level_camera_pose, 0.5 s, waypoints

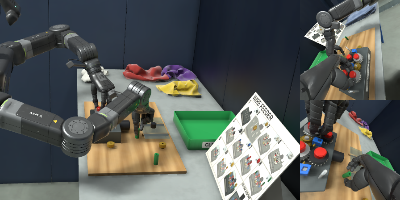R 8 713 1443, 0 100 0, 22 0 97, 28, tips 15 25 124, 24 69 125, 6 69 125, -10 40 66, -22 40 59. L -151 657 1514, 0 100 0, -73 0 68, 24, tips 15 -27 125, 24 -66 126, 6 -66 126, -10 -40 62, -21 -39 56. Base. Camera 762, 3 38 93, 100 -8 0
R502678611500600500522500597028t500500500i500500500m500500500r500500500l500500500 L462664628500600500427500568024t500500500i500500500m500500500r500500500l500500500 B500500500

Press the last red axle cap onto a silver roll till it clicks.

Rm500499500 L462664629500600500427500568002t502479494i498515497m500512497r500500502l500500501
